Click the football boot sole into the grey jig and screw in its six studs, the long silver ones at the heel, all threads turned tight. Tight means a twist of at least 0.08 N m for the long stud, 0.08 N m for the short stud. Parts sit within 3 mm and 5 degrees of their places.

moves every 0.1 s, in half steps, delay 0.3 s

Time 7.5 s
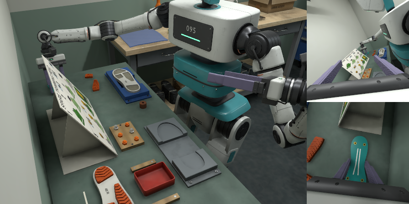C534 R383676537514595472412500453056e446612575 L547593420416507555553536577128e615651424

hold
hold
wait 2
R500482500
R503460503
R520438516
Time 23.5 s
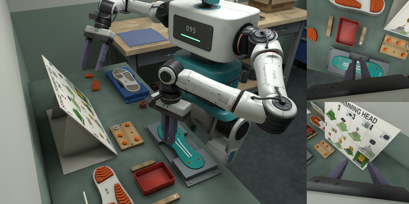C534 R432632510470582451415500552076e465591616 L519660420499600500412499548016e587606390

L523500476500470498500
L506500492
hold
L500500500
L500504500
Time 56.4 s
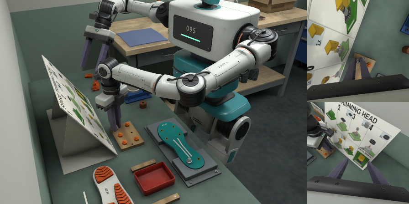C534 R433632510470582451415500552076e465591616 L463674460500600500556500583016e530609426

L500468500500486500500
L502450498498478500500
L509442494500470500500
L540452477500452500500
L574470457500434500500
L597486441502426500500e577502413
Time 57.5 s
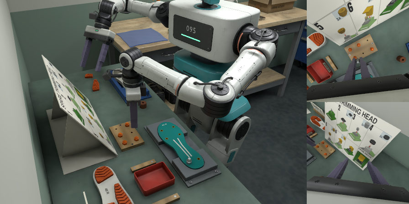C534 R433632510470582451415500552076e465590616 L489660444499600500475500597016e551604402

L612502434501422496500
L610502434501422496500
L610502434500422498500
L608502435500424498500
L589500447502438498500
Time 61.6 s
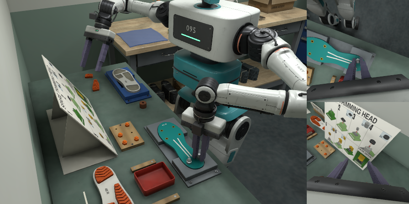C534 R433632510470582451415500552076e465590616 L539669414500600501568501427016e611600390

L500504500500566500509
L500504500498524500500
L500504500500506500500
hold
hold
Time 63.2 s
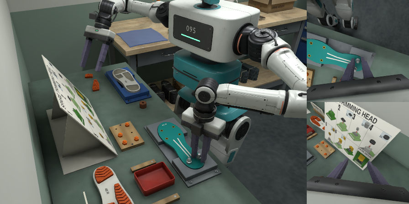C534 R433632510470582451415500552076e465591616 L539670414500600500591500458025e611600390

L498500500500384500500e498496498
L500500500500384500500
L500500500500386500500
L500500502500386500500
L498500500500384500500
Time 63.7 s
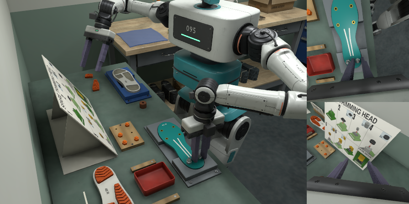C534 R433632510470582451415500552076e465591616 L539670414500600500579500561025e611600390

L500500500500384500500
L502500500500384500500
L500500500500386500500
L500500500500386500500e500500500
L500500500498384500500
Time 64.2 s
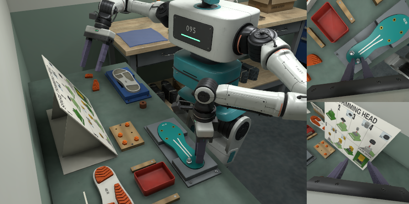C534 R433632510470582451415500552076e465591616 L539670414500600500482500598025e611602391

L500500500498384500500
L500500500500386500500
L500500500500386500500
L500500500500384500500e500500500
L500500500500392500475
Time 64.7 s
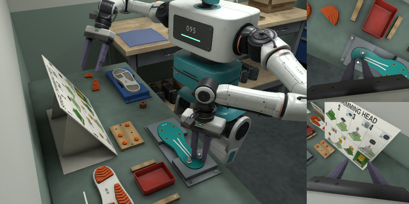C534 R433632510470582451415500552076e465591616 L539670414500600500405500530025e611603391

L500500500500434500500
L500500500500476500500
hold
hold
hold
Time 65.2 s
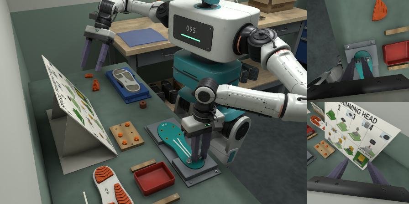C534 R433632510470582451415500552076e465591616 L539670414500600500409500458016e611603391

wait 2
L500500500500550500500
L500500500500598500500
L500500500500614500500
L500500500500614500500
L500500500500614500500e500490498
L502500500500616500500
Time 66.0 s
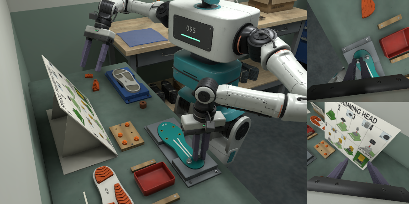C534 R433632510470582451415500552076e465591616 L539670414500600500400500504016e611603391

L502500500500616500500
L502500500500614500500
L502500500500614500500
L502500500500616500500
L502500500500616500500
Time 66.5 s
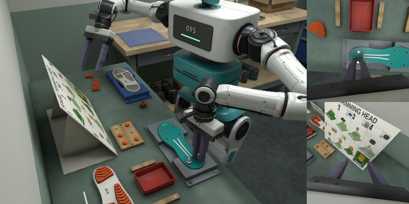C534 R433632510470582451415500552076e465591616 L539670414500600500448500585016e611602391

L502500500500616500500e498490498
L502500500500616500500
L502500500500614500500
L502500498500614500500
L502500498500616500500
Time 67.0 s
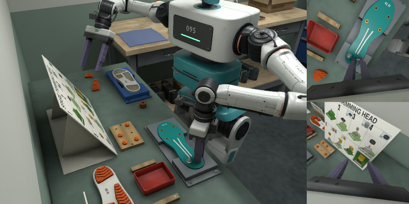C534 R433632510470582451415500552076e465591616 L539670414500600500560500580016e611600390

L502500498498616500500
L502500498498614500500
L500500498500614500500e498492498
L500500498500616500500
L500500498500616500500
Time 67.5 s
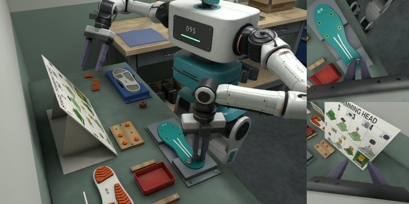C534 R433632510470582451415500552076e465591616 L539670414500600500599500483016e611600390

L500500498500614500500
L500500498500614500500
L500500500500608500510
L500500500500568500509
L500500500500524500500
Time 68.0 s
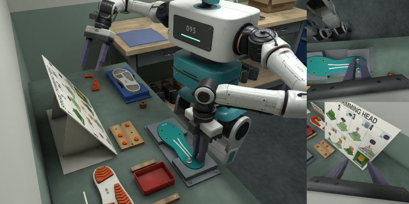C534 R433632510470582451415500552076e465591616 L539670414500600501531500405016e610599390

hold
hold
hold
hold
hold
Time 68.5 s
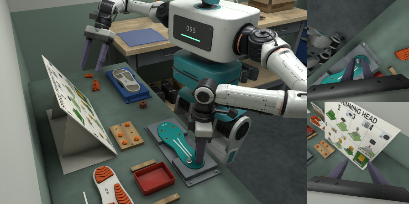C534 R433632510470582451415500552076e465591616 L539670414501600500490500400025e610599390

L500500500500452500500e504496499
L500500500500404500500
L500498500500386500500
L500500500500384500500
L500500500500384500500
L500500500500384500500e502498500
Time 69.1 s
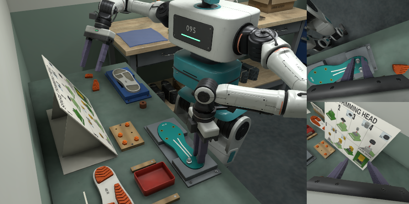C534 R433632510470582451415500552076e465590616 L539670414500600500536500407025e610599390

L500500500500386500500
L500500500500386500500
L500500500500384500500
L500500500500384500500
L500500500500386500500
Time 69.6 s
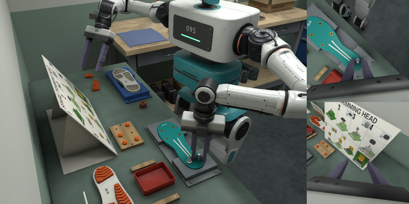C534 R433632510470582451415500552076e465591616 L539670414500600500600500500025e611600390

L500500500500386500500
L500500500500384500500e500498500
L500500500500384500500
L500500500500384500500
L500500500500386500500
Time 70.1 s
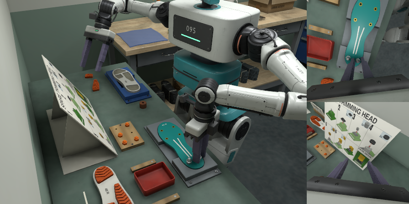C534 R433632510470582451415500552076e465591616 L539670414500600500546500589025e611601391

L500500500500386500500
L500500500500384500500
L500500500498384500500e496496499
L500500500500386500500
L500500500500386500500
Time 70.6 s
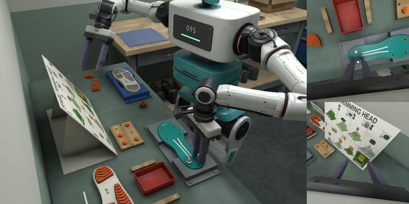C534 R433632510470582451415500552076e465590616 L539670414500600500442500582025e611603391

L500500500500384500500
L500500500500384500500
L500500500500392500475
L500500500500434500500
L500500500500478500500
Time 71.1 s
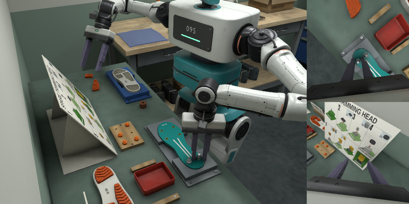C534 R433632510470582451415500552076e465591616 L539670414500600500400500498025e611603391

hold
hold
hold
hold
hold
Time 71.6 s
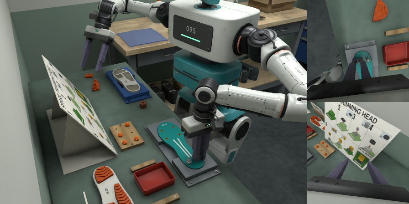C534 R433632510470582451415500552076e465591616 L539670414500600500409500459016e611604391

L500500500500548500500
L500500500500596498500
L500500500500614498500
L500500500500614500500e498488498
L500500500500614500500
L502500500500616500500
L502500500500616500500
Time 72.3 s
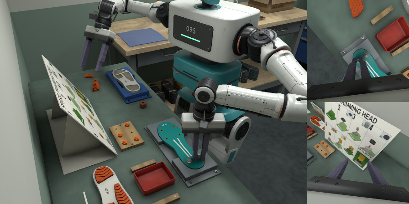C534 R433632510470582451415500552076e465591616 L539670414500600500403500525016e611602391

L502500500500614500500
L502500500500614500500
L502500500500616500500
L502500500500616500500
L502500500500616500500e500494500
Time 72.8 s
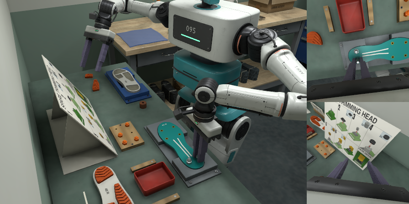C534 R433632510470582451415500552076e465591616 L539670414500600500477500597016e611602391

L502500500500616500500
L502500498500614500500
L502500498500614500500
L502500498498614500500e498490498
L502500498498616500500
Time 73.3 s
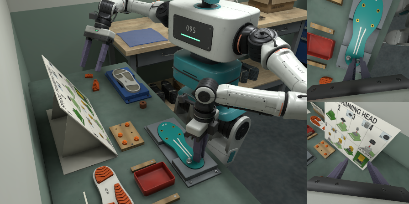C534 R433632510470582451415500552076e465590616 L539670414500600500576500565016e611601391

L502500498500616500500
L502500498500614500500
L500500498498614500500
L500500498498616500500
L500500498500616500500
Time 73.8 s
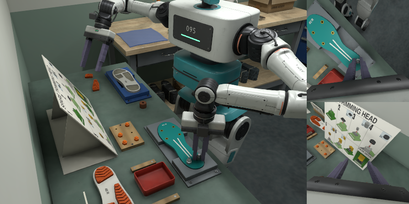C534 R433632510470582451415500552076e465591616 L539670414500600501596500473016e611600390

L500500498500616500500
L500500498500608500510e500490498
L500498498500566500509
L500498500500522500500
hold
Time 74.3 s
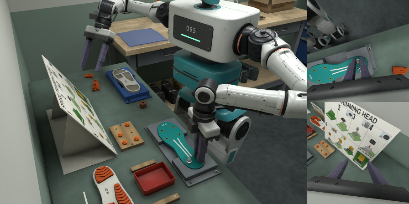C534 R433632510470582451415500552076e465591616 L539670414500600500510500401016e610599390

hold
L500500500500500500500
hold
hold
L500502500500452500500
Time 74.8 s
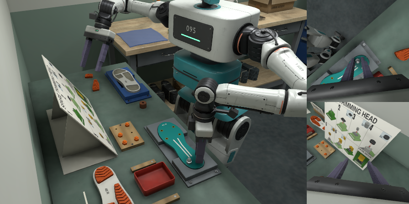C534 R433632510470582451415500552076e465591616 L539670414500600500490500400025e610598390

L500500500500402500500
L500500500500386500500
L500500500500386500500
L500500500500384500500
L500500500500384500500
L500500500500386500500e500498500
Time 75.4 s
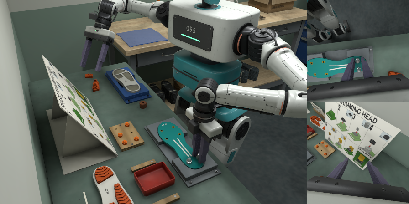C534 R433632510470582451415500552076e465591616 L539670414500600500564500423025e611599390

L500500502500386500500
L500500500500384500500
L500500500500384500500
L500500500500384500500
L498500500500386500500
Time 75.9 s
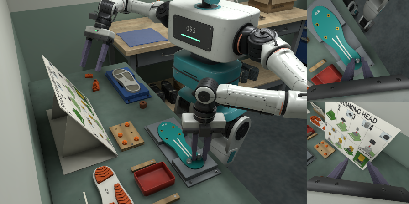C534 R433632510470582451415500552076e465591616 L539670414500600500598500522025e611600390

L500500500500386500500
L500500500500384500500e502498500
L500500500500384500500
L500500500500384500500
L500500500500386500500
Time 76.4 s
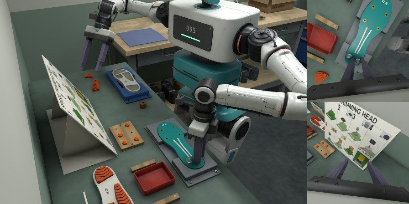C534 R433632510470582451415500552076e465590616 L539670414500600500526500597025e611601391

L500500500498386500500
L500500500500384500500
L500500500500384500500e502500500
L502500500500386500500
L500500500500386500500
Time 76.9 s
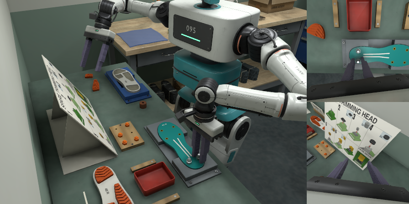C534 R433632510470582451415500552076e465590616 L539670414500600500426500567025e611603391

L500500500500384500500
L500500500500392500475
L500500500500434498500
L500500500500476498500
L500500500500496500500
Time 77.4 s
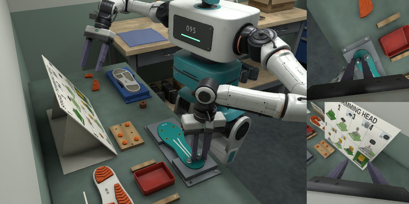C534 R433632510470582451415500552076e465591616 L539670414500600500405500468025e611604391

hold
hold
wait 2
L500500500500548500500e500492498
L500500500500598500500
L500500500500614500500
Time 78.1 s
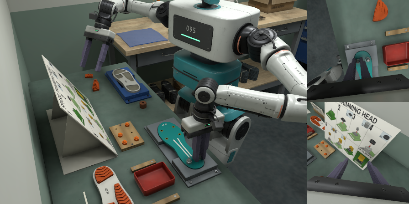C534 R433632510470582451415500552076e465591616 L539670414500600500409500458016e611604391

L500500500500614500500
L500500500500616500500
L502500500500616500500
L502500500500614500500e502492500
L502500500500614500500
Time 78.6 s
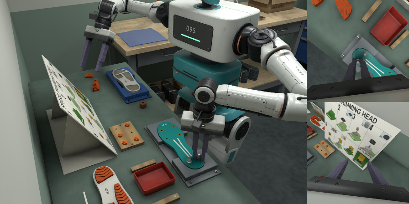C534 R433632510470582451415500552076e465591616 L539670414500600500411500545016e611603391

L502500500500616500500
L502500500500616500500
L502500500500616500500
L502500500500614500500e500490498
L502500500500614500500
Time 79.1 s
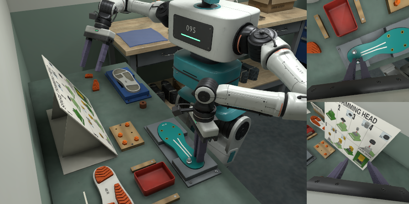C534 R433632510470582451415500552076e465590616 L539670414500600500499500600016e611602391

L502500498500616500500
L502500498500616500500
L502500498498614500500
L502500498498614500500
L502500498500616500500
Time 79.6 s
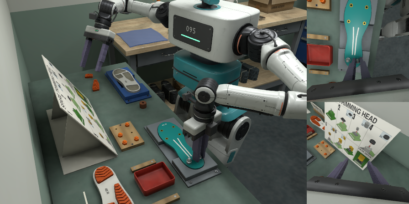C534 R433632510470582451415500552076e465591616 L539670414500600501588500547016e611600390

L502500498500616500500e500488498
L500500498500614500500
L500500498500614500500
L500500498498616500500
L500500498500616500500
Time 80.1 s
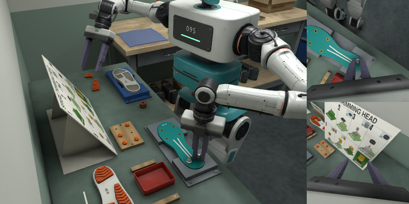C534 R433632510470582451415500552076e465591616 L539670414500600501582500443016e610599390

L500500498500608500510
L500500498500566500509
L500500500500524500500
hold
L500500500
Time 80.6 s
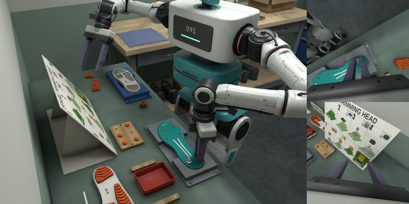C534 R433632510470582451415500552076e465591616 L539670414500600500495500400016e610599390

hold
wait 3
L500500500500450500500
L500500500500402500500
L500500500500386500500
L500500500500386500500e500494500
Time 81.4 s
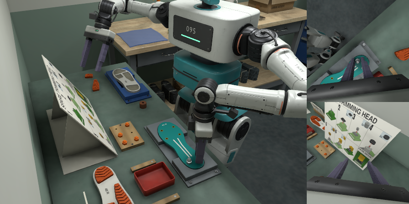C534 R433632510470582451415500552076e465591616 L539670414500600500495500400025e610599390

L500500500500386500500
L500498500500384500500
L500500500500384500500
L500500500500386500500
L500500500500386500500
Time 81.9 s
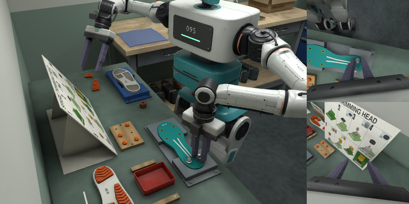C534 R433632510470582451415500552076e465591616 L539670414500600500585500448025e611599390

L498500500500384500500
L500500502500384500500
L500500500500384500500
L500500500500386500500e500498500
L500500500500386500500
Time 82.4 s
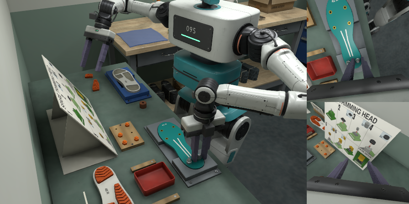C534 R433632510470582451415500552076e465591616 L539670414500600500585500552025e611601390

L500500500500384500500
L500502500500384500500
L500500500500386500500
L500500500500386500500
L500500500500384500500e500498500
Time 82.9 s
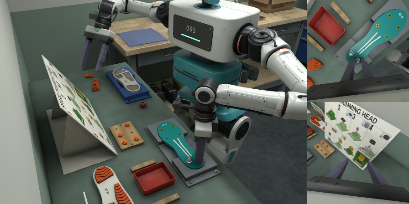C534 R433632510470582451415500552076e465591616 L539670414500600500493500600025e611602391

L500500500500384500500
L500500500500384500500
L500500500500386498500
L500500500500386498500
L500500500500392500475
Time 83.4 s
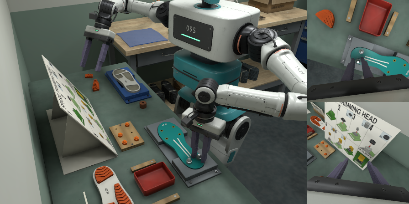C534 R433632510470582451415500552076e465590616 L539670414500600500408500540025e611602391

L500500500500432500500
hold
hold
L500500500500500500500
hold
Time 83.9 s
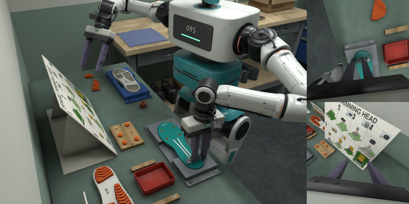C534 R433632510470582451415500552076e465590616 L539670414500600500409500458018e611604391

L500500500500508500500
L500500500500550500500
L500500500500594500500e502492498
L500500500500612500500
L500500500500616500500
